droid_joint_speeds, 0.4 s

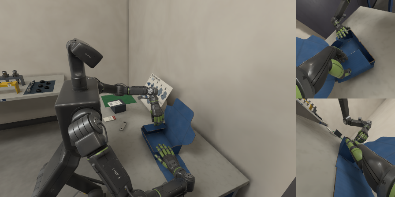R joints 29 40 -41 71 127 -76 -103, 425 -148 807, -1 62 -79, -11 78 61, 29, tips 56 104 74, 27 144 96, 4 153 102, -18 145 97, -40 123 85. L joints 56 40 -55 98 89 -75 -40, 455 108 919, 0 1 -100, -5 100 1, 31, tips 15 -24 124, 21 -70 126, 4 -69 125, -12 -71 121, -27 -72 109. Torso joints 430. Base. Camera 96 -727 1569, 30 84 -45, 95 -31 5

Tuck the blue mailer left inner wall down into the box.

[0.00, 0.00, 0.00, 0.00, 0.00, 0.00, 0.00, 0.69, 0.000, 0.000, 0.000, 0.000, 0.003, -0.002, 0.000, 0.000, 0.000, 0.000, 0.000, 0.000, 0.000, 0.000, 0.000, 0.00, 0.00, 0.00, 0.00, 0.00, 0.00, 0.00, 0.68, 0.000, 0.000, 0.000, 0.000, 0.000, 0.000, 0.000, 0.000, 0.000, 0.000, 0.000, 0.000, 0.000, 0.000, 0.000, 0.000, 0.000, 0.000, 0.000]
